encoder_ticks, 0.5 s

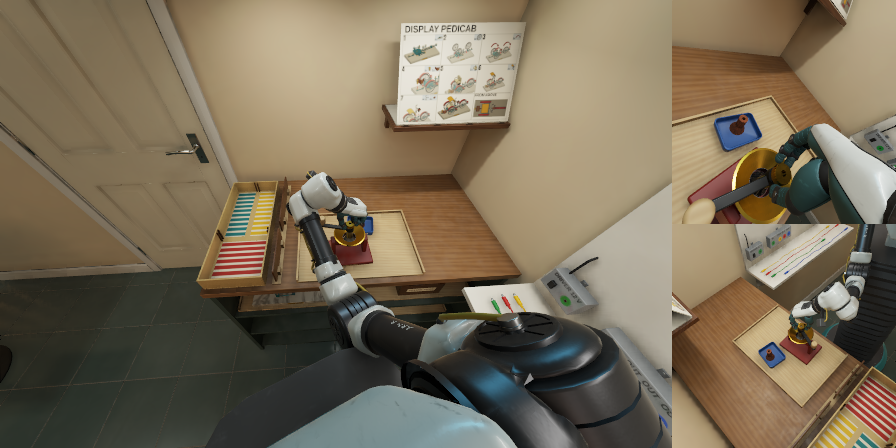R joints 29 -8 83 -46 -105 74, 500 -283 998, 1 0 -100, 8 -100 0, 27, tips 14 24 125, 24 67 126, 6 67 125, -10 41 59, -22 40 53. Torso joints 450. Camera 66 -35 1551, 61 -28 -74, -41 -91 0
2380,1962,2995,1525,850,2885,27,14,24,125,24,67,126,6,67,125,-10,41,59,-22,40,53,450

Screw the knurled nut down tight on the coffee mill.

2255,2049,3242,1843,1022,2340,32,14,23,125,24,70,126,6,70,125,-10,40,63,-22,40,56,450
